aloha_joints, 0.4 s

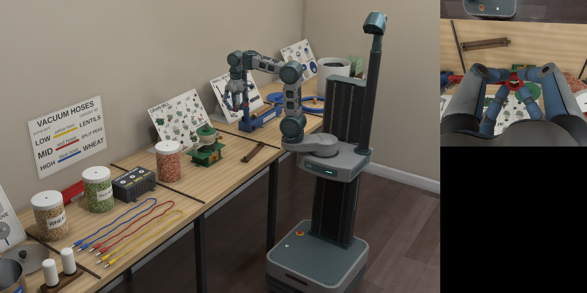R joints 46 30 -3 93 3 90 -38, 242 -424 329, 0 0 -100, 74 -67 0, 27, tips 0 -21 157, 23 0 157, 0 25 157, -24 0 157. Torso joints 580. Base. Camera 2139 955 1280, -70 -55 -45, -61 79 -1
[0.811, 0.526, -0.046, 1.619, 0.060, 1.567, -0.658, 0.17, 0.000, -0.021, 0.157, 0.023, 0.000, 0.157, 0.000, 0.025, 0.157, -0.024, 0.000, 0.157, 0.580, 0.000, 0.000, 0.000]

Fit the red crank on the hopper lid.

[0.820, 0.508, 0.060, 1.532, 0.019, 1.549, -0.608, 0.08, 0.000, -0.009, 0.151, 0.008, 0.000, 0.151, 0.002, 0.006, 0.148, -0.006, 0.000, 0.149, 0.580, 0.000, 0.000, 0.000]
